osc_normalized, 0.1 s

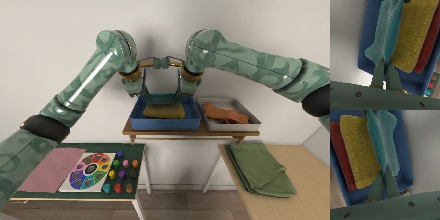R 537 -54 1280, 49 19 -85, 87 -1 50, 8. L 540 78 1278, 48 -20 -85, -87 1 -49, 8. Base. Head 0 34. Camera 126 0 1487, 82 0 -57, 0 -100 0

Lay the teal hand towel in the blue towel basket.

[-0.017, 0.000, -0.012, 0.000, 0.034, 0.000, 0.92, -0.023, -0.001, -0.016, 0.001, 0.040, -0.002, 0.91, 0.000, 0.000, 0.000, 0.000, 0.000]
